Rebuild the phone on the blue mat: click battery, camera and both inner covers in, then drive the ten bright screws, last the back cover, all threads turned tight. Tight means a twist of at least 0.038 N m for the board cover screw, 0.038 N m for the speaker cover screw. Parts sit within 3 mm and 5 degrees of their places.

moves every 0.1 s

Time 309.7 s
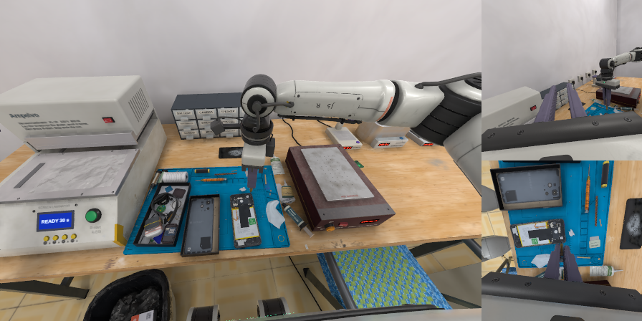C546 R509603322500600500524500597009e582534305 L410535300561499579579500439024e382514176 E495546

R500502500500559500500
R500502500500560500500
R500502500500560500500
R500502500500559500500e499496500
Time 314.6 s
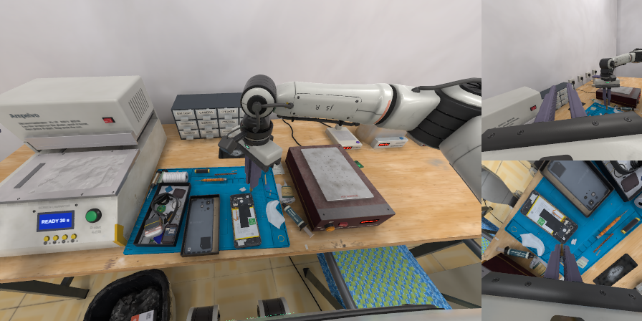C546 R509604322500600500449500586009e582536305 L410535300561499579579500439024e382514176 E495546

R500502499500560500500e499496500
R500502499500560500500
R501502500499559500500
R501502500499559500500
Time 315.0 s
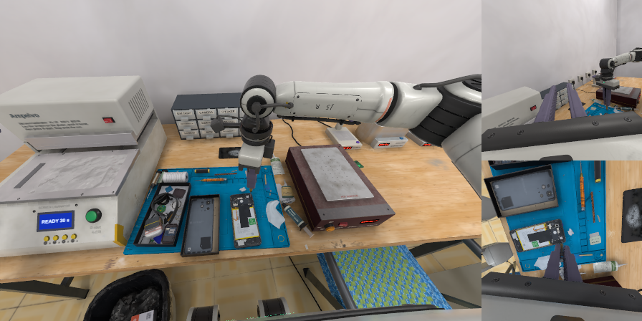C546 R509604322500600500535500594009e582535305 L410535300561499579579500439024e382515176 E495546

R500502500500559500500
R500501499500559500500
R500501499500560500500e499496500
R500502500500560500500
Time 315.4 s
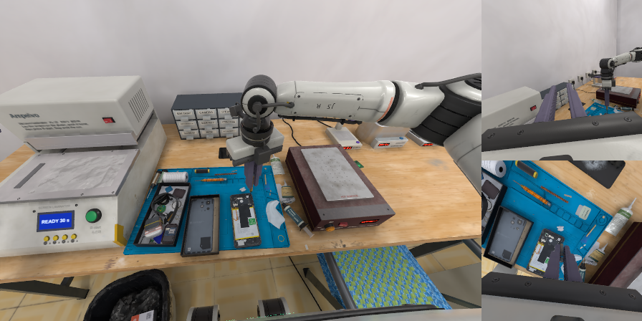C546 R509604322500600500591500542009e582534305 L410535300561499579579500439024e382514176 E495546

R500502500500559500500
R500501500500558500500
R500501500500558500500
R500502500500558500500e497494500
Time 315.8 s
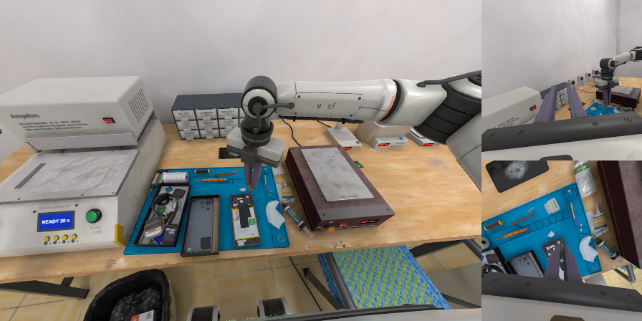C546 R509604322499600500590501456009e582533305 L410535300561499579579500439024e382515176 E495546

R500502500499559500500
R500501500499555500500
R500501501500534500500
hold
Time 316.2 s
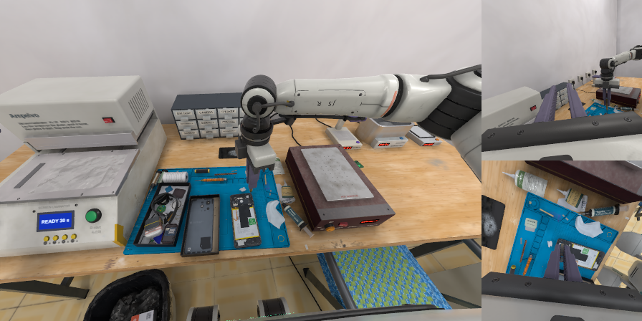C546 R509604322500600500526500404009e582531304 L410535300561499579579500439024e382514176 E495546

R500501500500502500500
hold
hold
R499500501
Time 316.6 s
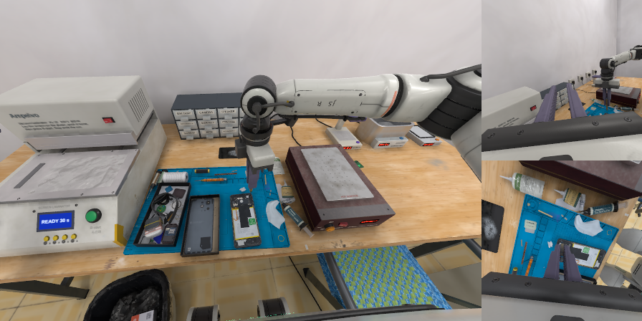C546 R509604322500600500524500403009e582531304 L410535300561499579579500439024e382514176 E495546

R499498501500495500500
R500498500500474500500
R500499500500453500500
R500500500500444500500
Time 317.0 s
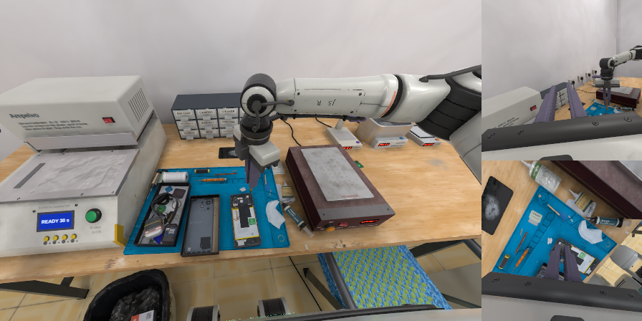C546 R509603322500600500558500419009e582531305 L410535300561499579579500439024e382514176 E495546

R500500500500442500500
R500500500500441500500
R501500500500441500500
R501500500500442500500
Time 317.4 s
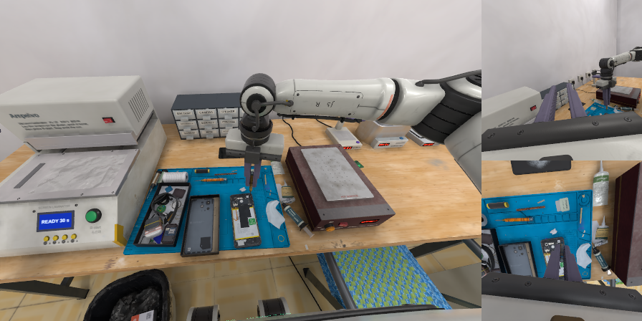C546 R509603322500600500599500483009e582533305 L410535300561499579579500439024e382514176 E495546

R501500500500442500500e500500500
R500500500500442500500
R500500500500442500500
R500500501500441500500
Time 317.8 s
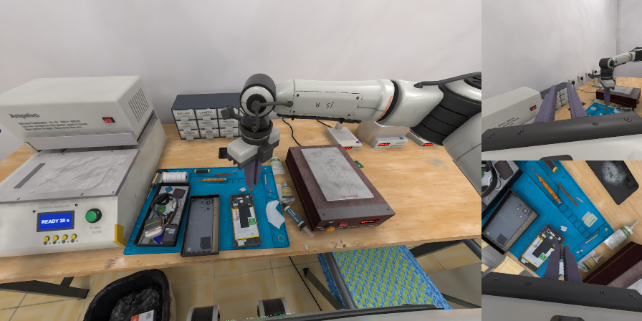C546 R509603322500600500576500565009e582534305 L410535300561499579579500439024e382514176 E495546

R500500501500441501500
R500500500500442500500
R500500500500442500500
R500500500500441500500
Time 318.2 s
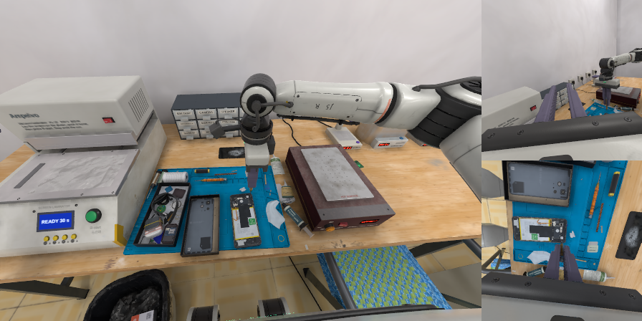C546 R509603322500600500485500599009e582536305 L410535300561499579579500439024e382514176 E495546

R500500500500442500500e500500500
R500500500500442500500
R500500501500441500500
R500500501500441500500
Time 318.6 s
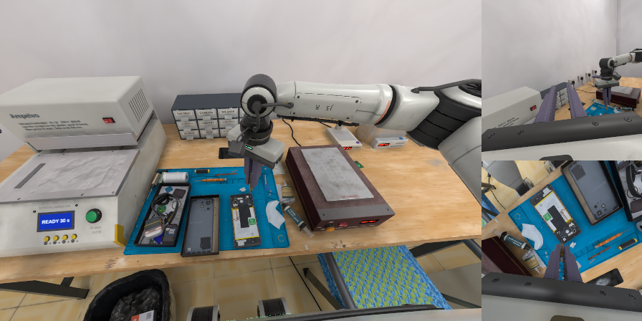C546 R509603322500600500420500560009e582536305 L410535300561499579579500439024e382515176 E495546

R500500500500442500500
R499500500500442500500
R499500500500446500500
R500502499500466500500
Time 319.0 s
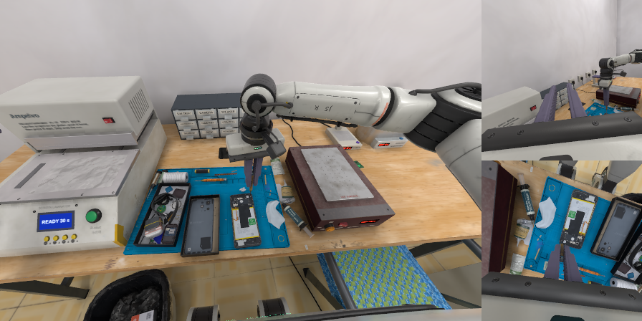C546 R509603322500600500405500467009e582538305 L410535300561499579579500439024e382515176 E495546

R501503499501492500500
R501502500500523500500e499496500
R501502500500547499500
R500502500500557500500
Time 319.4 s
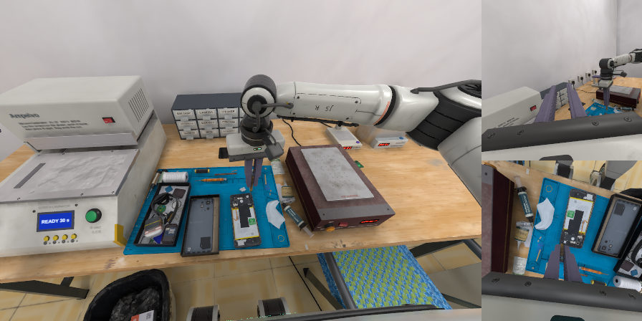C546 R509604322500600500402500482009e582536305 L410535300561499579579500439024e382515176 E495546

R501502500500559500500
R501502500499559500500
R501502500500559500500
R500502500500559500500
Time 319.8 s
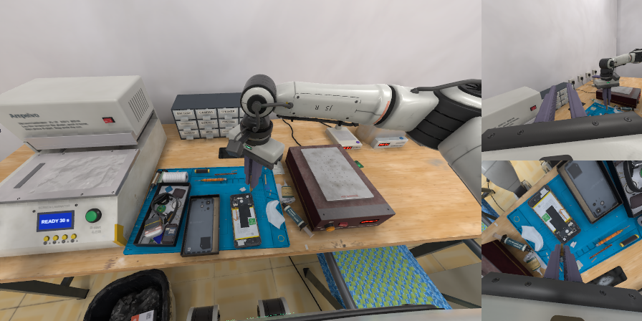C546 R509603322500600500431500572009e582536305 L410535300561499579579500439024e382514176 E495546

R500502500500559500500
R500502500500560500500e499496500
R501502499500560500500
R501502499500559500500
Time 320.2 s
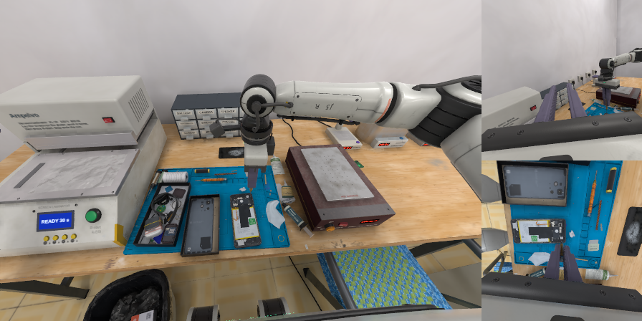C546 R509603322500600500502500600009e582535305 L410535300561499579579500439024e382514176 E495546

R500502499500559500500
R500502499500559500500
R500502500500559500500
R500502500499559500500
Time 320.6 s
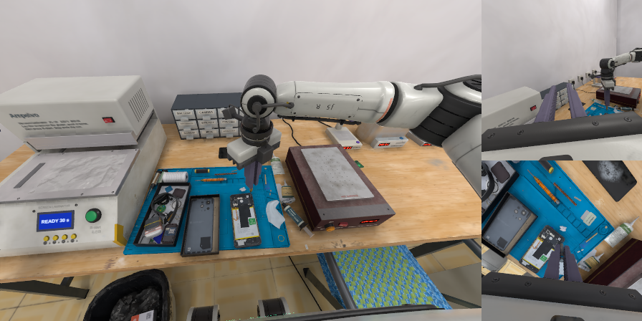C546 R509603322500600500585500552009e582535305 L410535300561499579579500439024e382514176 E495546

R500502500500560500500e499496500
R500502499500560500500
R499501500500559500500
R500501500500559500500
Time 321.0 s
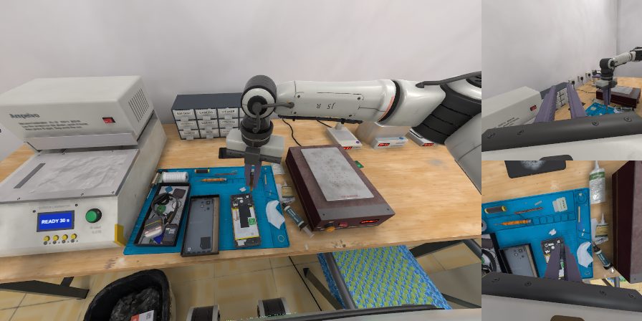C546 R509604322500600500594500466009e582533305 L410535300561499579579500439024e382514176 E495546

R500501500500559500500
R500502500500559500500e499496500
R500502500499555500500
R500501500500534500500
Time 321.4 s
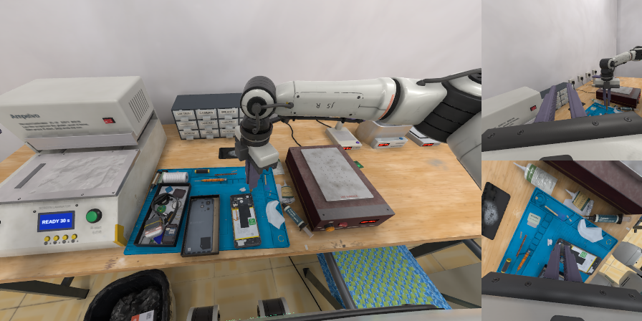C546 R509604322500600500534500406009e582532305 L410535300561499579579500439024e382515176 E495546

hold
hold
R500501500499500500500
hold
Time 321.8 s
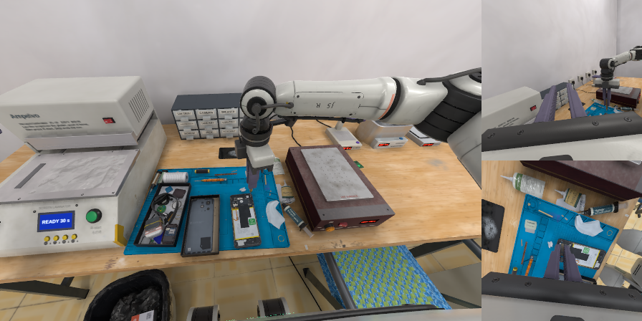C546 R509604322500600500524500403009e582532305 L410535300561499579579500439024e382515176 E495546

hold
R499500500
R499498500500495500500
R500498500500475500500
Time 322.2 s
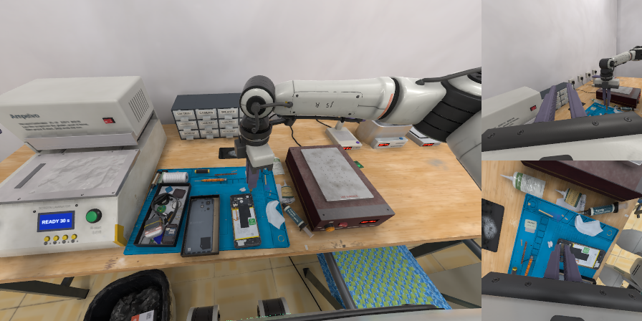C546 R509604322500600500525500403009e582532305 L410535300561499579579500439024e382515176 E495546

R500499500500453500500
R500500500500443500500
R500500500500442500500
R500500500500442500500
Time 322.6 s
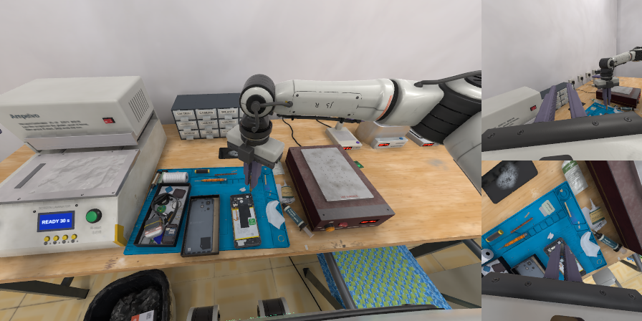C546 R509603322500600500587500451009e582534305 L410535300561499579579500439024e382515176 E495546

R500500500500442501500
R500500500500441501500e503499499
R501500500500441500500
R501499500500442500500
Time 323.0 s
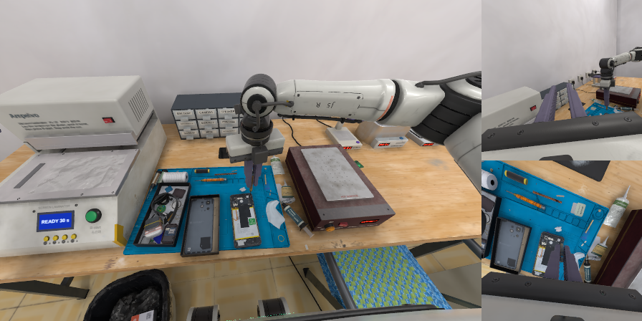C546 R509603322500600500593500538009e582534305 L410535300561499579579500439024e382514176 E495546

R500500500500442500500
R500500501500442500500
R500500501500441500500
R500500500500441500500
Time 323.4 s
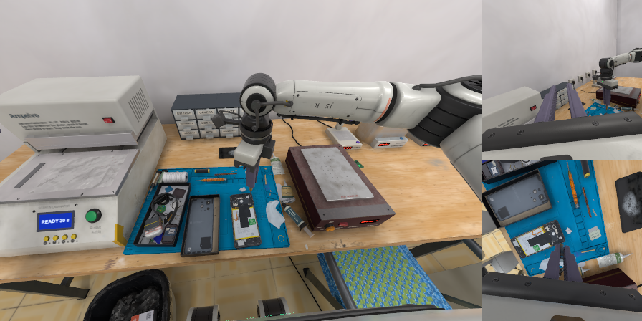C546 R509603322500600500529500596009e582535305 L410535300561499579579500439024e382514176 E495546

R501501500500442500500
R500500500500442500500
R500500500500442500500
R500500500500441500500e500500500
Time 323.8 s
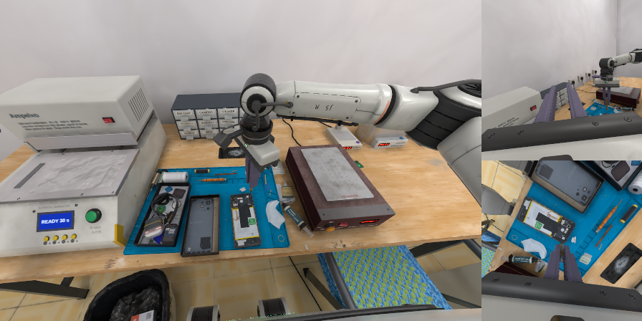C546 R509603322500600500444500583009e582537305 L410535300561499579579500439024e382514176 E495546

R500500501500441500500
R499500501500442500500
R499500500500442500500
R500500499500442500500
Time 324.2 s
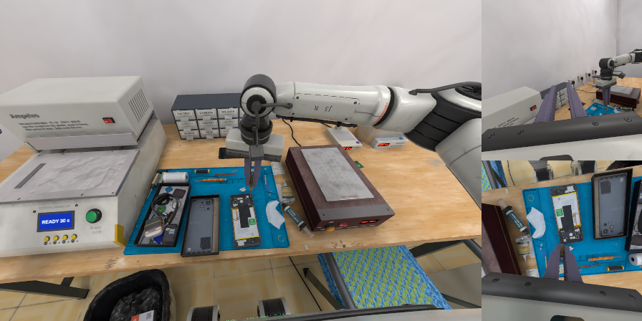C546 R509603322500600500400500509009e582537305 L410535300561499579579500439024e382515176 E495546

R500500499500446500500
R500502500500466500500
R500503500500492500500
R501502500500523500500
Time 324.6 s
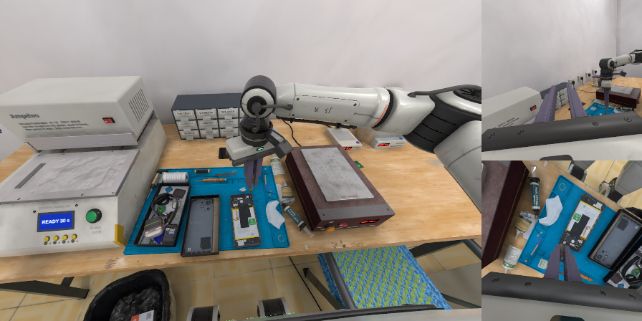C546 R509604322500600500409500459009e582538305 L410535300561499579579500439024e382515176 E495546

R501502500500547500500e499496500
R501502500500557500500
R500502500500559500500
R501502500499559500500
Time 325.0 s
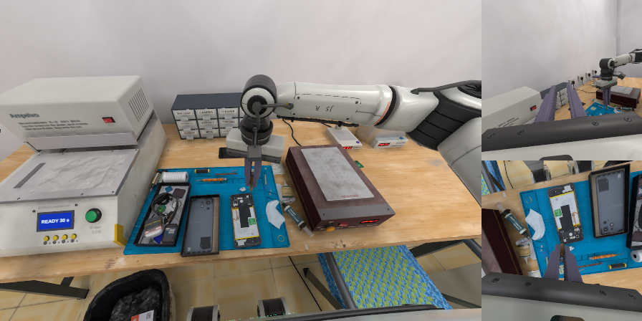C546 R509603322500600501407500536009e582537305 L410535300561499579579500439024e382514176 E495546

R501502500499559500500
R501502500500560500500
R500502499500560500500
R500502499500559500500
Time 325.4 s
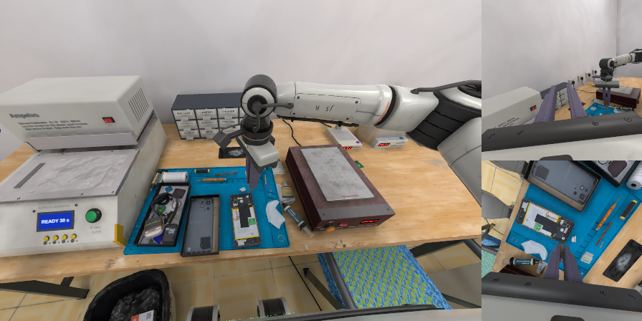C546 R509603322500600500469500595009e582537305 L410535300561499579579500439024e382514176 E495546

R500502500500559500500e499495500
R500502500500560500500
R500502500500560500500
R500502499500559500500
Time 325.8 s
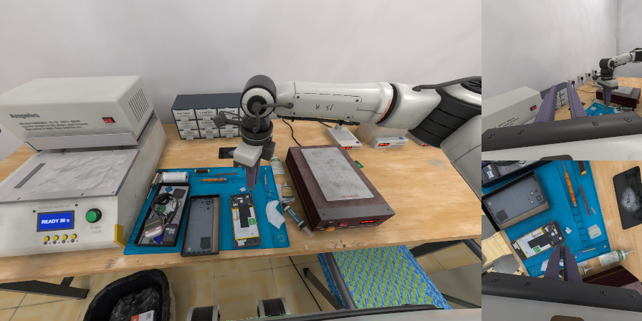C546 R509604322500600500554500584009e582535305 L410535300561499579579500439024e382515176 E495546

R500502499500559500500
R500502499500560500500
R500502500499560500500
R500502500499559501500
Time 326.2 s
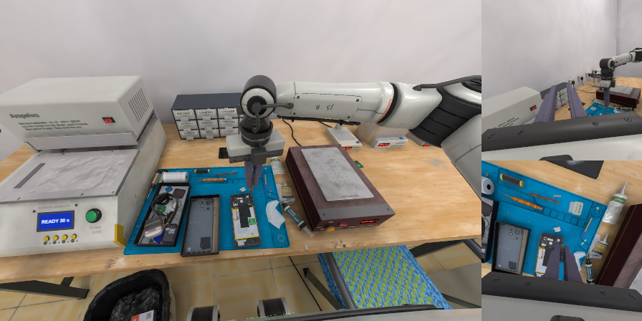C546 R509604322500600500599500510009e582535305 L410535300561499579579500439024e382515176 E495546

R499502500500559500500e499497500
R499502499500560500500
R499502500500560500500
R500502500500559500500
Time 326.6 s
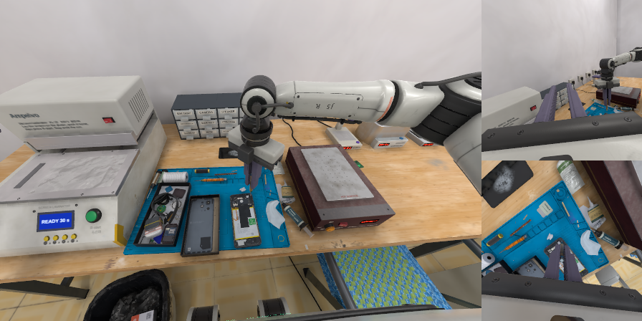C546 R509604322500600500571500429009e582534305 L410535300561499579579500439024e382515176 E495546

R500502500500555500500
R500502500500535500500e499497500
hold
R500502500500503500500
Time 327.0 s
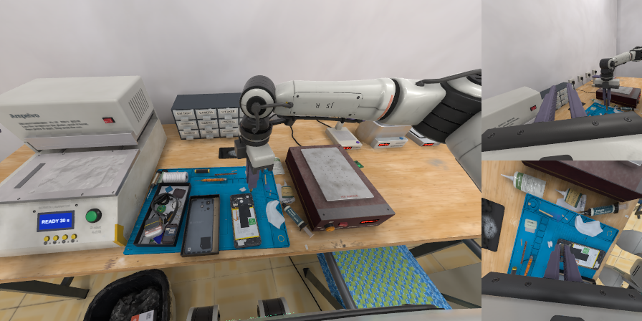C546 R509604322500600500526500403009e582533305 L410535300561499579579500439024e382515176 E495546

hold
hold
R500500500
R500499501500496500500
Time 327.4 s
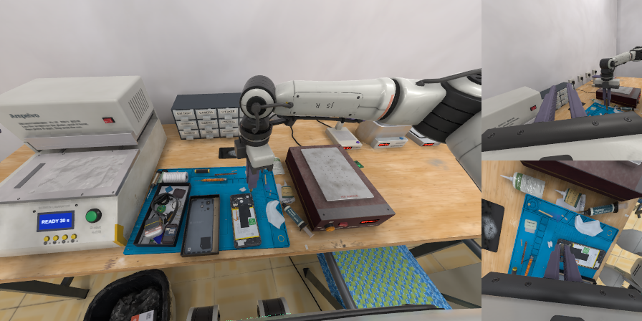C546 R509604322500600500526500403009e582533305 L410535300561499579579500439024e382515176 E495546

R500498501500476500500
R499498500500454500500
R500500500500444500500
R501501500500441500500
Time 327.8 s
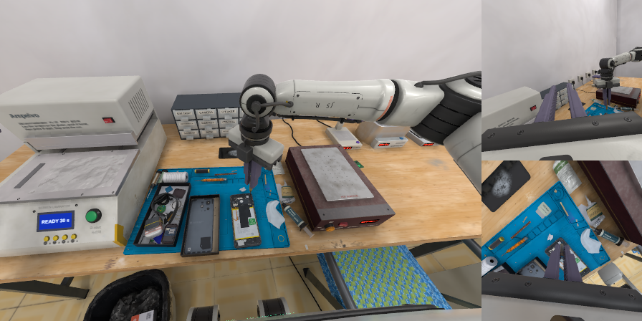C546 R509603322500600500581500442009e582534305 L410535300561499579579500439024e382515176 E495546

R501500500500441500500
R500499500500442500500
R500500500500442500500
R500501500500442500500
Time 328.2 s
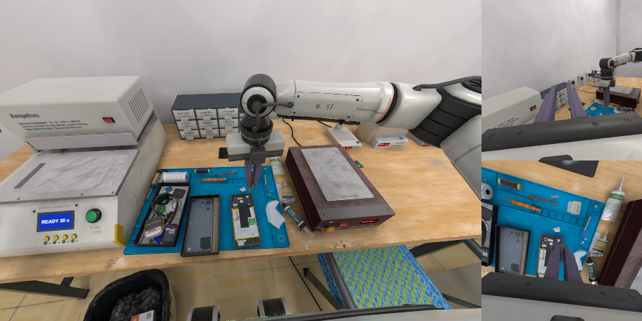C546 R509603322500600500596500527009e582535305 L410535300561499579579500439024e382515176 E495546

R500500500500442500500e499498500
R500500500500441500500
R500500500500441500500
R501500501500442500500
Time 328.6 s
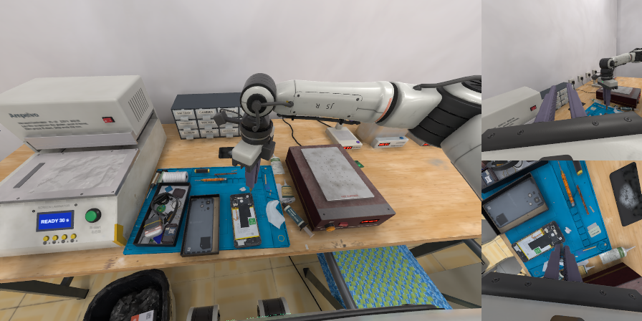C546 R509603322500600500540500592009e582535305 L410535300561499579579500439024e382514176 E495546

R501500501500442500500
R500500500500441500500
R500500500500441500500
R500500500500442500500
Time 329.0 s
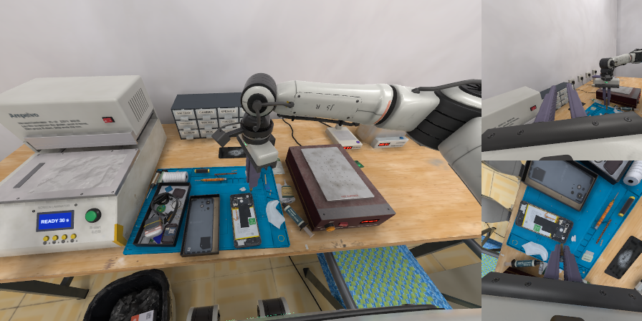C546 R509603322500600500453500588009e582536305 L410535300561499579579500439024e382514176 E495546

R500500500500442500500
R499500500500442500500
R499500501500442499500e499497500
R500500500500441499500 Le500497501
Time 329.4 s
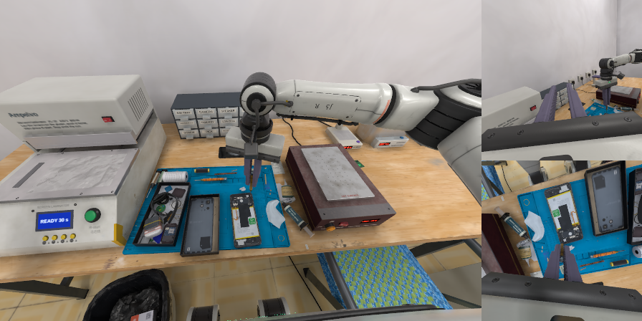C546 R509602322500600500402500520009e582536305 L410534300561499579579500439024e382514176 E495546

R500499500500441500500
R500500500500446500500
R500503500500466500500
R500503499500492500500
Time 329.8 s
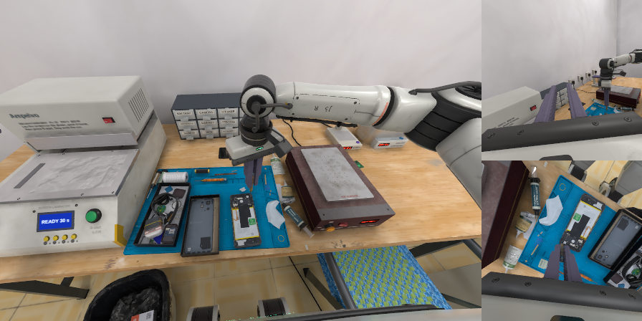C546 R509604322500600500409500458009e582537305 L410535300561499579579500439024e382514176 E495546

R500502499500523500500
R500502500500547500500
R501502500500557500500
R501502500500559500500
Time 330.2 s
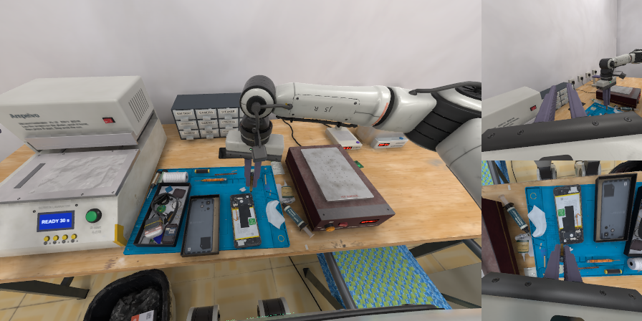C546 R509604322500600501403500524009e582537305 L410535300561499579579500439024e382514176 E495546

R501502500500560500500
R501502499500560500500
R500502499500560500500
R500502500499560501500
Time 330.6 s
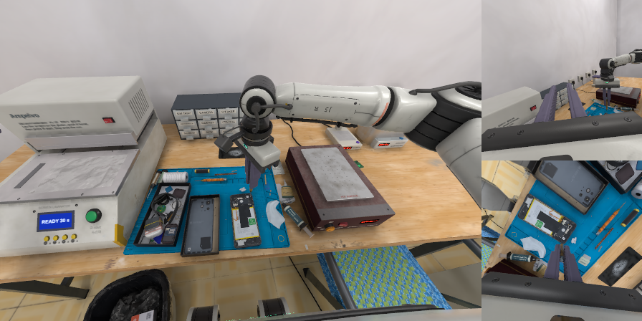C546 R509604322500600500458500591009e582537305 L410535300561499579579500439024e382514176 E495546

R500502500499560501500
R501502499500559500500e500498500
R500502499500559500500
R500502499500560500500
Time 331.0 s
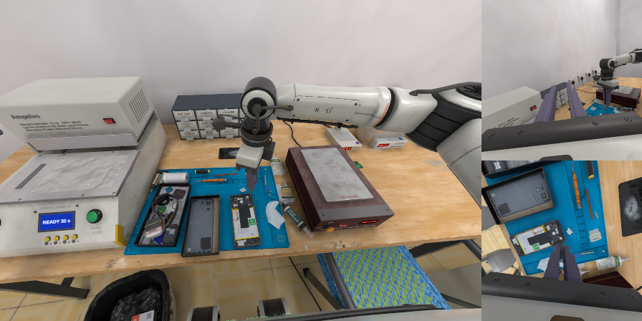C546 R509604322500600500545500589009e582537305 L410536300561499579579500439024e382514176 E495546

R500502500500560500500
R501502500499559500500e499497500
R500502500499559500500
R500502500500559500500
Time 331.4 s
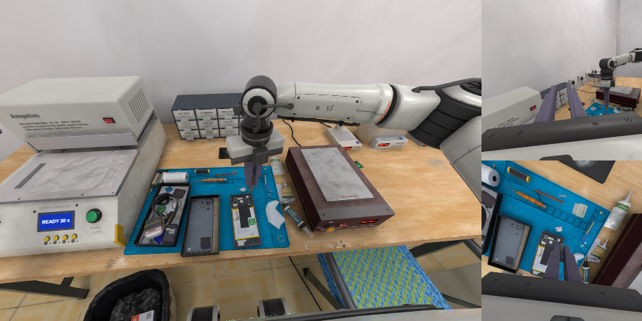C546 R509604322500600500595501532009e582536305 L410535300561499579579500439024e382514176 E495546

R500502499500559500500
R500502499500559500500
R500502500499559500500
R500502500499559500500e498495500
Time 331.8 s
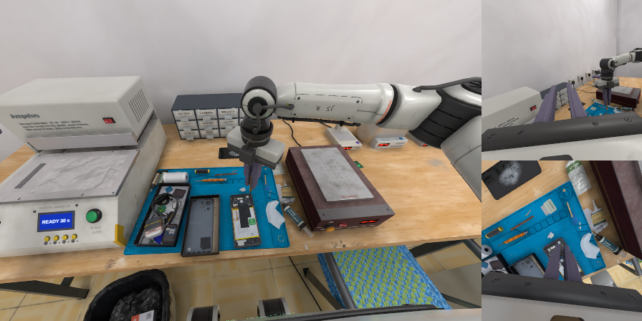C546 R509604322499600500578501437009e582535305 L410535300561499579579500439024e382514176 E495546

R500502500499559500500
R500502500500555499500
R501502500500535499500
R501502500
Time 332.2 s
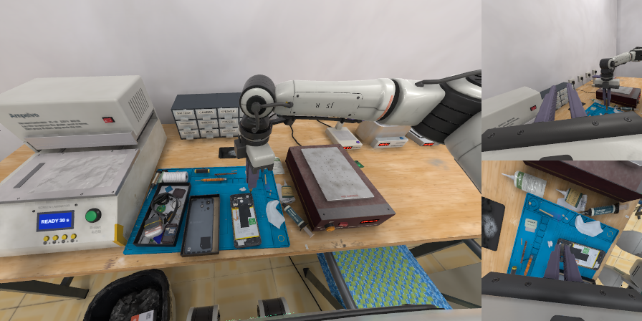C546 R509603322500600501526501403009e582533305 L410535300561499579579500439024e383514176 E495546

hold
hold
R500500500
R500499501500497500500
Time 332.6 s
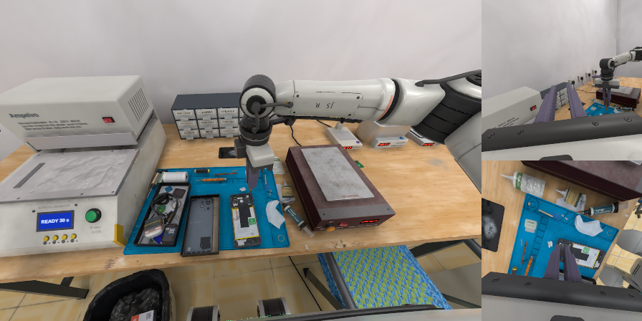C546 R509603322500600500526500403009e582533305 L410535300561499579579500439024e382514176 E495546

R500498501500476500500
R500499500500453500500
R500500499500444500500
R501500500500442500500
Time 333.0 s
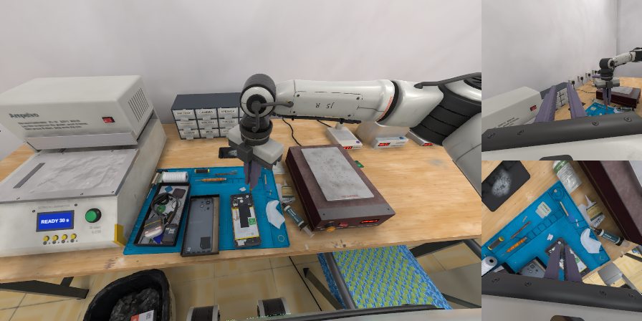C546 R509603322500600500574500433009e582534305 L410535300561499579579500439024e382514176 E495546

R501499500500441500500
R500500500500442500500
R500500500500442500500
R500500500500441500500
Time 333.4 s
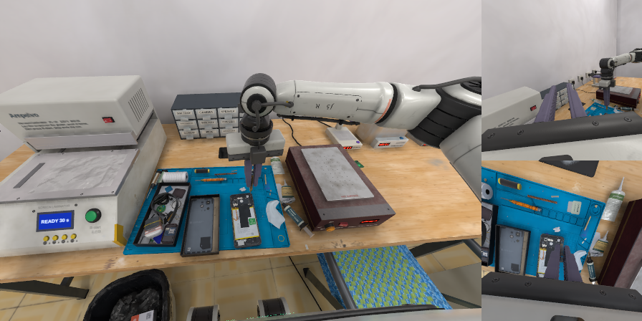C546 R509603322500600500596500527009e582535305 L410535300561499579579500439024e382514176 E495546

R501500500500441500500e500499500
R501500501500442500500
R500500501500442500500
R500501500500442500500
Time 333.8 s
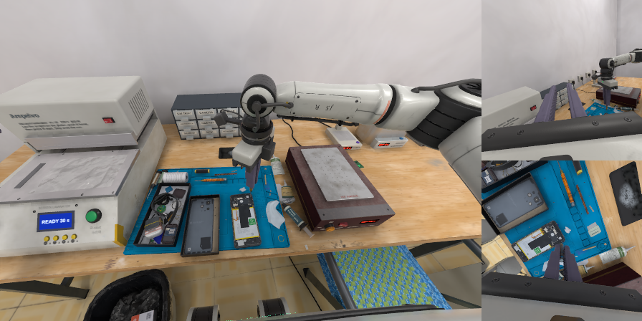C546 R509603322500600500540500592009e582536305 L410535300561499579579500439024e382514176 E495546

R500500500500442500500
R500500500500441500500
R500500501500441500500
R500500501500442500500
